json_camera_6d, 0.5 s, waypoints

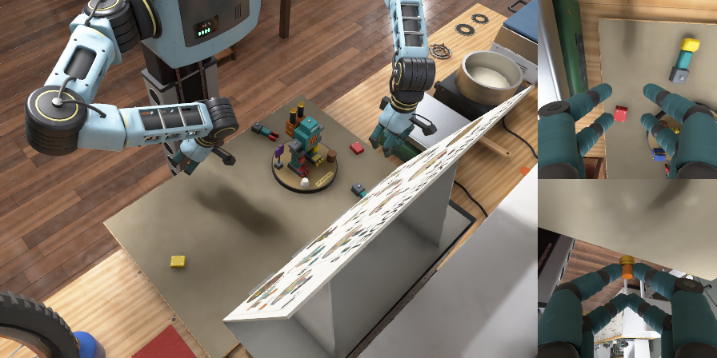R -206 -48 1063, -48 35 81, -38 75 -55, 8, tips 18 -12 130, 19 12 130, -19 5 128, -19 -6 128. L 295 -88 1066, -2 58 81, -72 56 -42, 31, tips 19 24 131, 19 -24 131, -19 -23 131, -19 23 131. Base. Camera 1796, 2 -58 -81
{"right": {"position": [-0.206, -0.048, 1.063], "rotation": [0.795, 0.564, 0.224, -0.376, 0.747, -0.548], "gripper": 0.008, "thumb": [0.018, -0.012, 0.130], "index": [0.019, 0.012, 0.130], "middle": [-0.019, 0.005, 0.128], "ring": [-0.019, -0.006, 0.128]}, "left": {"position": [0.295, -0.088, 1.066], "rotation": [0.698, 0.592, -0.403, -0.716, 0.560, -0.417], "gripper": 0.031, "thumb": [0.019, 0.024, 0.131], "index": [0.019, -0.024, 0.131], "middle": [-0.019, -0.023, 0.131], "ring": [-0.019, 0.023, 0.131]}, "base": [0.000, 0.000, 0.000]}

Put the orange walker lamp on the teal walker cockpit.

{"right": {"position": [-0.081, -0.121, 1.012], "rotation": [0.660, 0.745, 0.098, -0.632, 0.621, -0.464], "gripper": 0.000, "thumb": [0.018, 0.012, 0.117], "index": [0.019, -0.024, 0.106], "middle": [-0.019, -0.022, 0.108], "ring": [-0.019, 0.023, 0.108]}, "left": {"position": [0.296, -0.088, 1.066], "rotation": [0.698, 0.592, -0.403, -0.716, 0.560, -0.418], "gripper": 0.031, "thumb": [0.019, 0.024, 0.131], "index": [0.019, -0.023, 0.131], "middle": [-0.019, -0.023, 0.131], "ring": [-0.019, 0.023, 0.131]}, "base": [0.000, 0.000, 0.000]}
